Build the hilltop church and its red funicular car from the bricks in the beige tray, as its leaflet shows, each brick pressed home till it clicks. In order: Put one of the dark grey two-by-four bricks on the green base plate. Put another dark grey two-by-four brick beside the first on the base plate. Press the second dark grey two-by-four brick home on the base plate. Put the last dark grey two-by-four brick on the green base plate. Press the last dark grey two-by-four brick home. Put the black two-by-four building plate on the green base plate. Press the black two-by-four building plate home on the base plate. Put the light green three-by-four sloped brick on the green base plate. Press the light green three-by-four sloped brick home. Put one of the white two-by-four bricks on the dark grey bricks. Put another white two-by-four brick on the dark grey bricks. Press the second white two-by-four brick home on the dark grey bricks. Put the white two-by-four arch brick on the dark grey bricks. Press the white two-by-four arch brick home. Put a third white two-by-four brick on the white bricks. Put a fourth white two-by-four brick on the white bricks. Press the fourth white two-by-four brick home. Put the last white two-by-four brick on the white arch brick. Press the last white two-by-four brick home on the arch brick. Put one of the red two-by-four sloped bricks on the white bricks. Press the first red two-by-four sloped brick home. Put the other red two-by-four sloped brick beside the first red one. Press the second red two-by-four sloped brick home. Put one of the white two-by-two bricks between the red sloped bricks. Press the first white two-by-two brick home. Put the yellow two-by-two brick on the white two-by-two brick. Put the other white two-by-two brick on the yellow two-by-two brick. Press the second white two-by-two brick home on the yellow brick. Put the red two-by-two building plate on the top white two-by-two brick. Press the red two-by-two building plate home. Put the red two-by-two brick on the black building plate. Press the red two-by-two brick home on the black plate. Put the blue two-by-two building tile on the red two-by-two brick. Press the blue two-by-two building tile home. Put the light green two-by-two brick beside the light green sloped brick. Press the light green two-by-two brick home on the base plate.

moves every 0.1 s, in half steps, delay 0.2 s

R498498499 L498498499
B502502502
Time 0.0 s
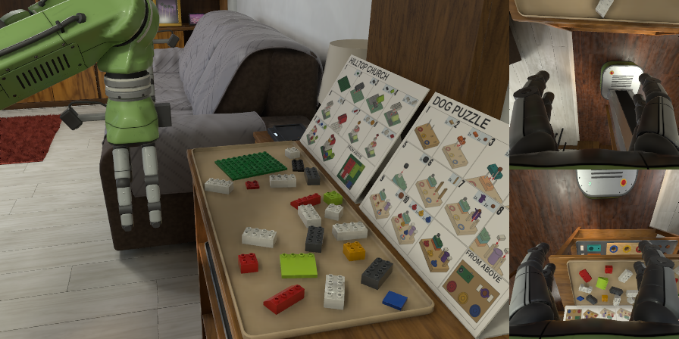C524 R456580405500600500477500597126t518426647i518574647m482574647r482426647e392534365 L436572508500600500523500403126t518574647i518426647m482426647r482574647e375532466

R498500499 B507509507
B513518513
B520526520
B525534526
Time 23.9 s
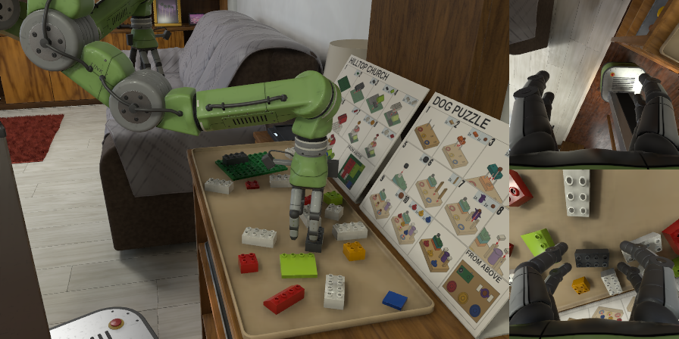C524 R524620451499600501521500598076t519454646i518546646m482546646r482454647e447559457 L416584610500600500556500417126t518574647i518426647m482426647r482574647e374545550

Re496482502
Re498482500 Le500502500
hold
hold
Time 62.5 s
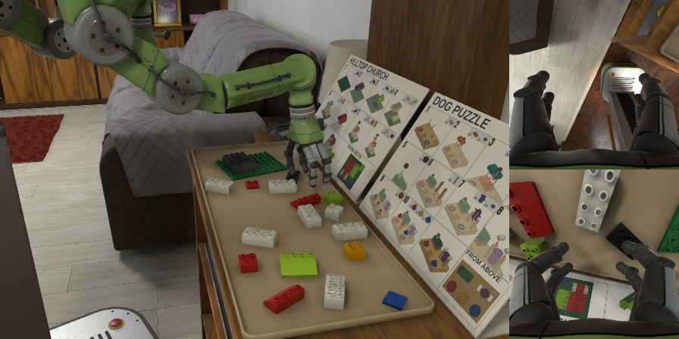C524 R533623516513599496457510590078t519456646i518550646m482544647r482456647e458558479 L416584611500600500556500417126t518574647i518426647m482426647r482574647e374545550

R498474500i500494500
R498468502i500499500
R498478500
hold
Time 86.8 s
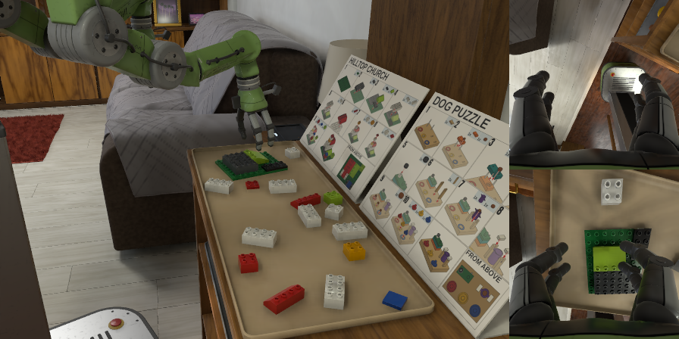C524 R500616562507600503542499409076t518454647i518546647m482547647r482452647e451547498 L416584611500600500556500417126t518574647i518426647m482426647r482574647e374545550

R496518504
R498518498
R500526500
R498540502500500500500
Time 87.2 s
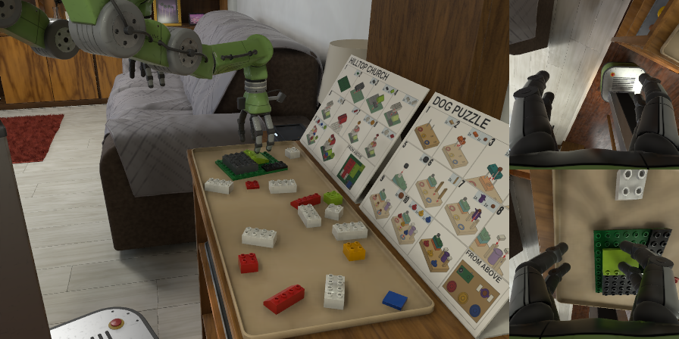C524 R500620565500600500542500409076t518454647i518546647m482548647r482452647e455545503 L416584611500600500556500417126t518574647i518426647m482426647r482574647e374545550

R496550502m500498501
R496552498m500493503
R494548492m500494504
R492538488m500494504
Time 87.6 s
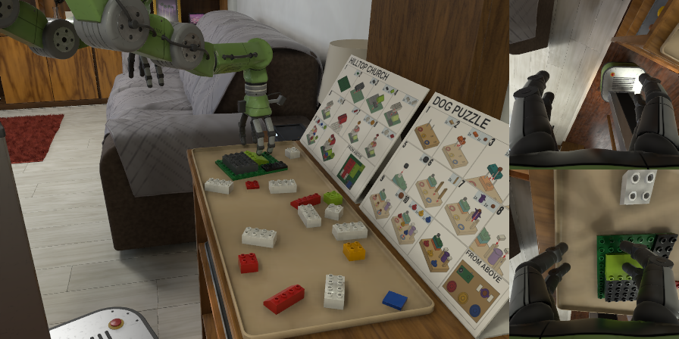C524 R500623567502600497542496409076t518454647i518546647m482555643r482452647e457542508 L415584610500600500556500417126t518574647i518426647m482426647r482574647e374545550

R492506482
R492476476
R494472482
Rm500498501
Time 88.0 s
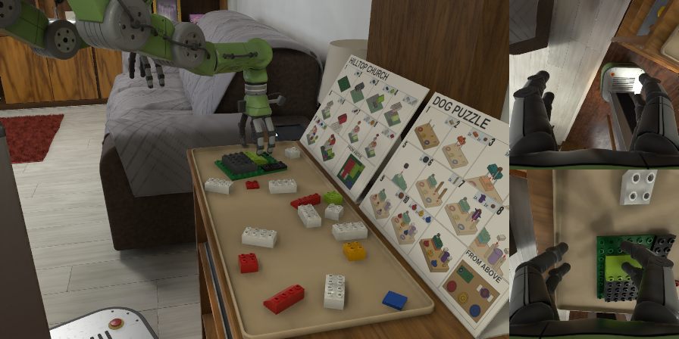C524 R500621565500600496543497410076t518454647i518546647m482550647r482452647e456544505 L416585611500600500556500417126t518574647i518426647m482426647r482574647e374545550

hold
hold
hold
hold
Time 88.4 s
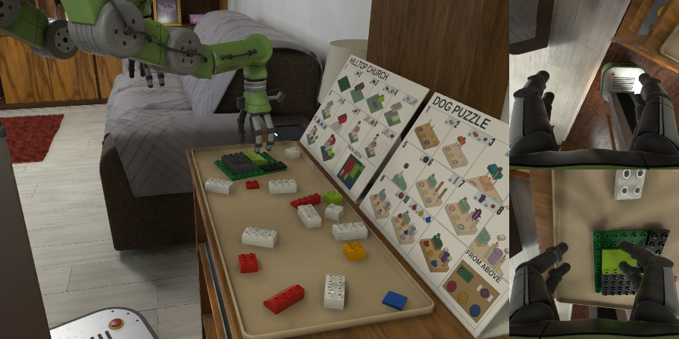C524 R499619564500600500542499409076t518454647i518546647m482549647r482452647e455545503 L416584610500600500556500417126t518574647i518426647m482426647r482574647e374545550

R502498498
R502498498
hold
hold
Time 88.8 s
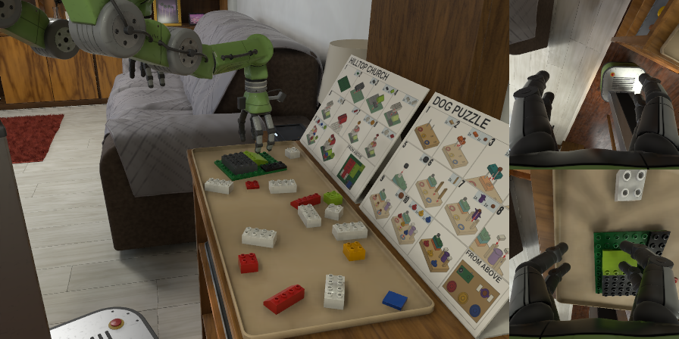C524 R500619565500600500542500409076t518454647i518546647m482548647r482452647e455544503 L416584611500600500556500417126t518574647i518426647m482426647r482574647e374545550

hold
hold
R498496498
R498492498
hold
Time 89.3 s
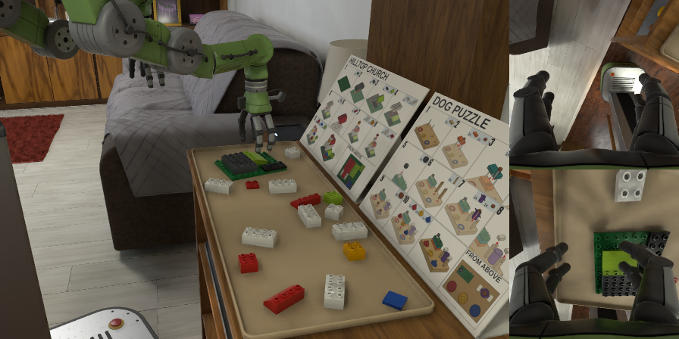C524 R500619565500600500542500409076t518454647i518546647m482548647r482452647e455544503 L416584611500600500556500417126t518574647i518426647m482426647r482574647e374545550

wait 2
R500498498
hold
R498496496
hold
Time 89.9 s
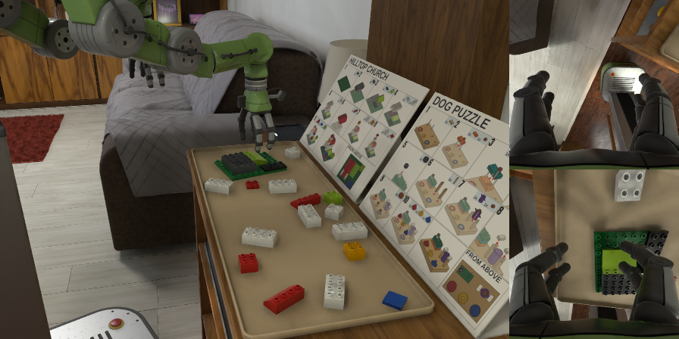C524 R500618565500600500542500409076t518454647i518546647m482548647r482452647e455544503 L416584611500600500556500417126t518574647i518426647m482426647r482574647e374545550

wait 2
Rt500499500i500501500m500501500r500499500
Rt500492502i500508502m500508501r500493501
Rt500485502i500518502m500517501r500483502
Rt500476499i500522500m500521499r500479500
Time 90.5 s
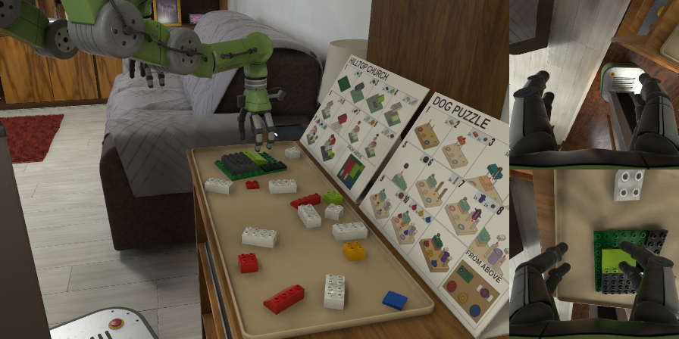C524 R500618565500600500542500409081t518451648i518548647m482551648r482450647e455544503 L416584611500600500556500417126t518574647i518426647m482426647r482574647e374545550

Rt500481498i500519498m500517498r500482498
hold
Rt500496499
Rr500499500
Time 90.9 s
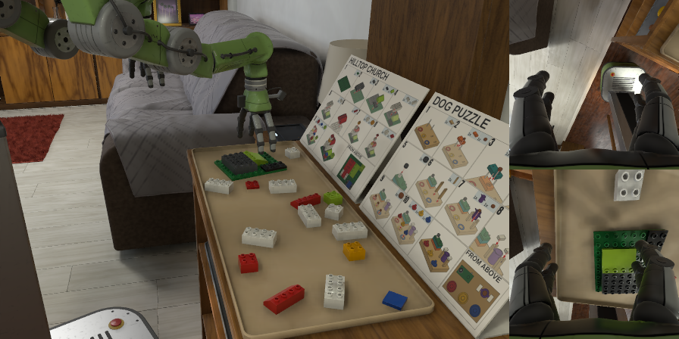C524 R500618565500600500542500409126t518427647i518573647m482573647r482427647e455544503 L416584611500600500556500417126t518574647i518426647m482426647r482574647e374545550

hold
R502496490500506500500t500510500i500494500m500494500r500506500
R508490480500516500500t500513500i500489500m500489500r500512500
R516486460500534500500t500511500i500489500m500489500r500512500
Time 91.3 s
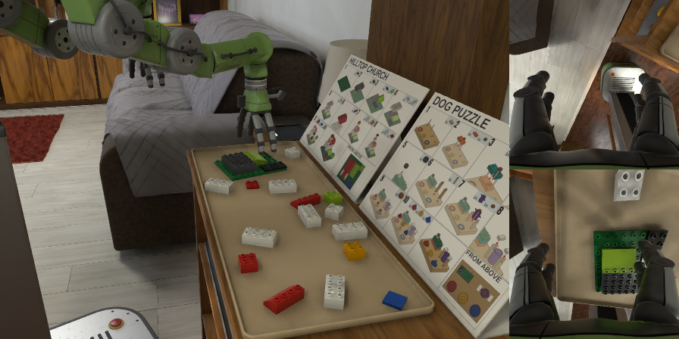C524 R500618564500600500540500409126t518429647i518572647m482572647r482428647e455545502 L416584611500600500556500417126t518574647i518426647m482426647r482574647e374545550

R527484436500556500500t500507500i500489500m500489500r500511500
R535490416500574500500t500506500i500489500m500489500r500511500
R539494408500582500500t500505500i500489500m500489500r500511500
R541498406500584500500t500505500i500489500m500489500r500511500
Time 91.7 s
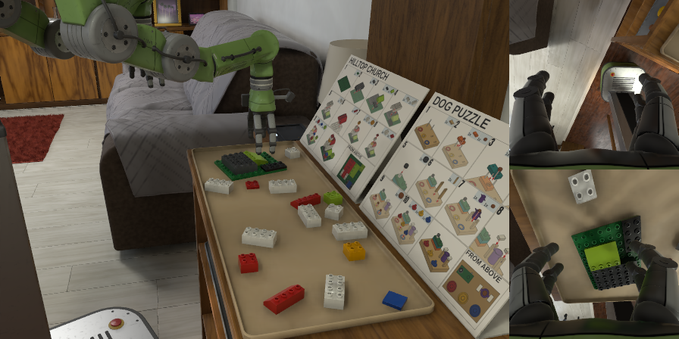C524 R505615551500600500502500400098t518442647i518557647m482557647r482444647e454548493 L416584611500600500556500417126t518574647i518426647m482426647r482574647e374545550

R541500406498586500500t500506500i500489500m500489500r500511500
R541500406498586500500t500507500i500489500m500489500r500511500e504508460
R541500406498586500500t500508500i500489500m500489500r500512500e504506462
R541500406498586500500t500509500i500488500m500488500r500512500e506508464
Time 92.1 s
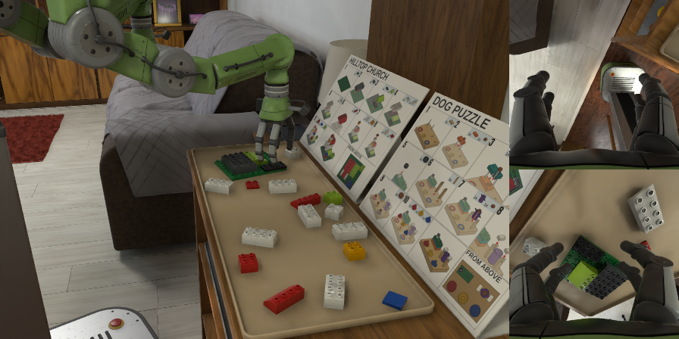C524 R514615530500600500440500420077t518450647i518543647m482543647r482457647e453552483 L416584610500600500556500417126t518574647i518426647m482426647r482574647e374545550

R541500404498584500500t500509500i500495500m500495500r500505500e508508466
R541498404500584500500t500509500i500495500m500495500r500505500
R539498406500586500500t500511500i500496500m500496500
R539498408498586500500t500505499i500489498m500489498r500511498
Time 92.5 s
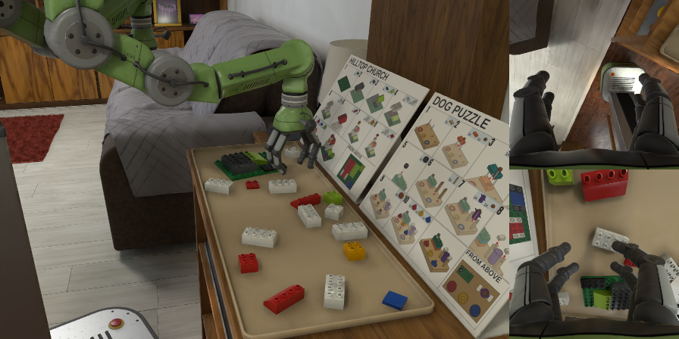C524 R524615509500600501404500473057t518461647i518534647m482534647r482467647e454554475 L416584610500600500556500417126t518574647i518426647m482426647r482574647e374545550

R541498408498584500500t500501500i500498500m500498500r500501500
R541500406498584500500t500502500i500498500m500498500r500501500
R539500406498586500500i500503500m500503500r500496500
R539498408498586498500i500502500m500502500r500498500
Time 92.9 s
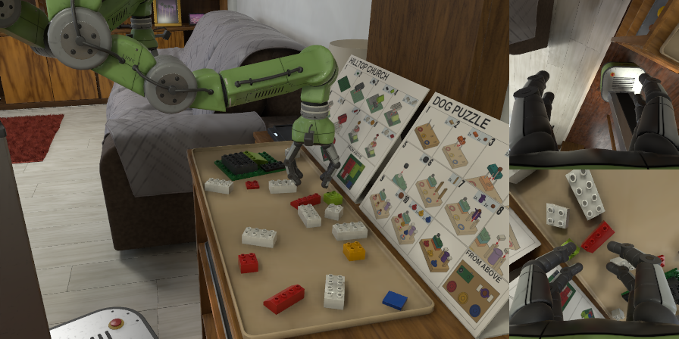C524 R533615489499600501407499538045t518467647i518528647m482528647r482472646e458554469 L416584610500600500556500417126t518574647i518426647m482426647r482574647e374545550

R539500406498584498500i500502500
R539508408498582500500
R537516414500578500500
R529518432500564498500
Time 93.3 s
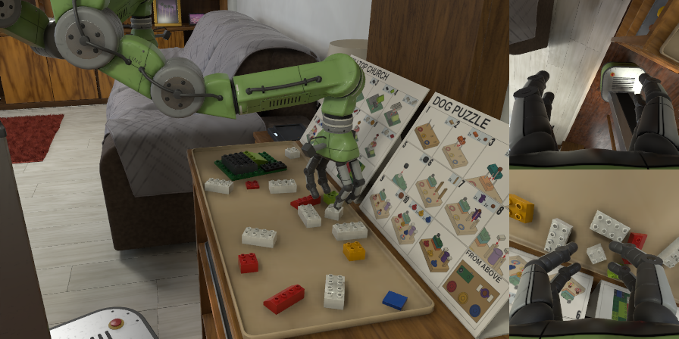C524 R541616468499600500449500586045t518469647i518530646m482530647r482470646e465554462 L416584610500600500556500417126t518574647i518426647m482426647r482574647e374545550

R518516454498544498500
R508508474498524498500
hold
hold
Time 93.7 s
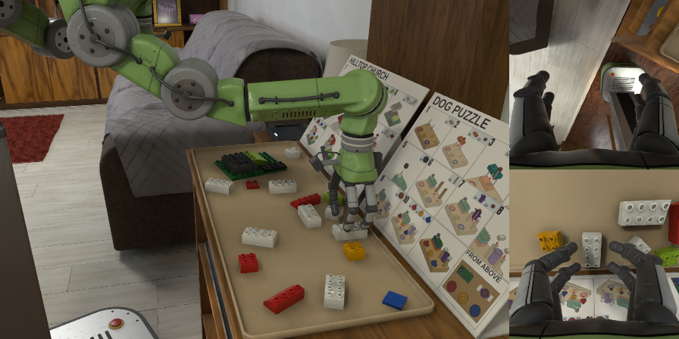C524 R546620456500600500484500599045t518469647i518530646m482530647r482470646e469554458 L416584610500600500556500417126t518574647i518426647m482426647r482574647e374545550

R498498502
hold
R500504500
R500514500
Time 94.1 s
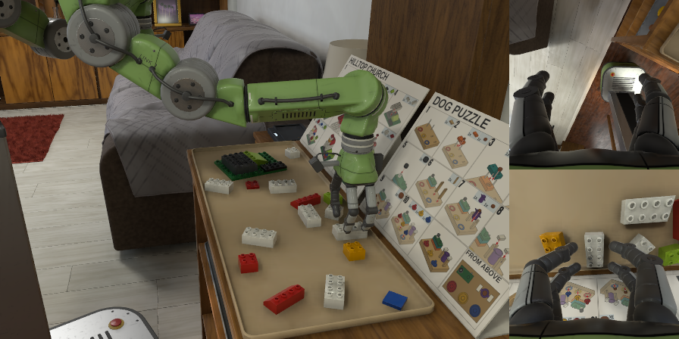C524 R546620457500600500483500599045t518469647i518530646m482530647r482470646e469554458 L416584610500600500556500417126t518574647i518426647m482426647r482574647e374545550

R498518502
R498516502500500500500
R496512500
R498506500
